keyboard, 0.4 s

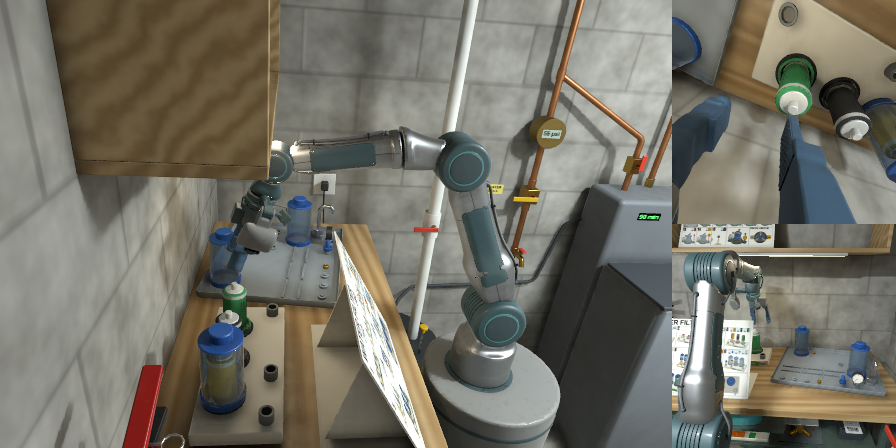R -185 520 872, -33 94 -7, 23 1 -97, 56. Base. Camera 720, 3 42 91, 100 -7 0

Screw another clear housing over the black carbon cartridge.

> a42 f1 w100 k1 e6 j3
